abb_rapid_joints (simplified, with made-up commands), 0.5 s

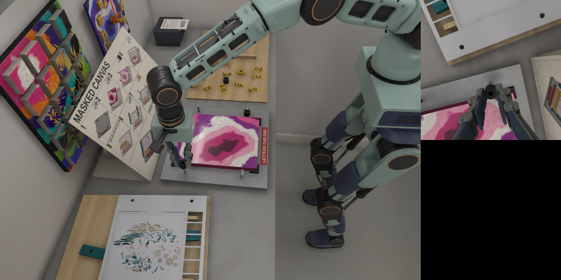R joints -27 61 -3 56 3 63 -64, 622 284 87, -1 0 -100, 100 -3 -1, 20. Torso joints 426. Base. Camera 446 759 799, 11 -61 -78, -99 -11 -6
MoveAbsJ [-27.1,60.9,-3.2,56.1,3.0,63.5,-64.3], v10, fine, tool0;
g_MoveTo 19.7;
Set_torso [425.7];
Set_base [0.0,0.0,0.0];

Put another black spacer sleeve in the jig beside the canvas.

MoveAbsJ [-27.2,61.8,-3.1,56.3,2.9,62.3,-64.2], v30, fine, tool0;
g_MoveTo 13.0;
Set_base [-0.1,0.0,0.0];
